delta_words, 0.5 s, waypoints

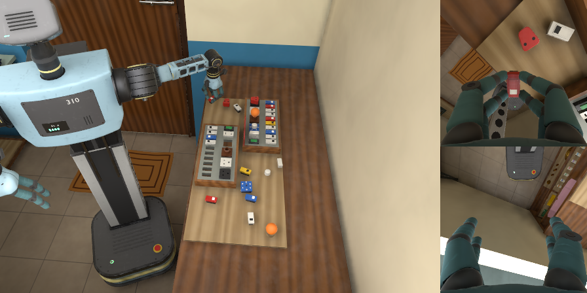R -506 705 412, 0 100 0, 95 0 30, 112, tips 19 -66 131, 19 66 131, -19 66 131, -19 -66 131. L -35 1034 1206, -2 100 2, 72 3 -70, 15, tips 19 15 129, 19 -16 131, -19 -16 130, -19 15 130. Base. Camera 1132, 0 76 65, 100 0 0

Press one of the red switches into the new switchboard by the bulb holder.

R right 0 tipaway 0i500500500r500500500 L right 5 up 4 near 218 tipaway 1 cw 37 tipleft 5 close 14t500472484i500544467m500543467r500458468 B500500500
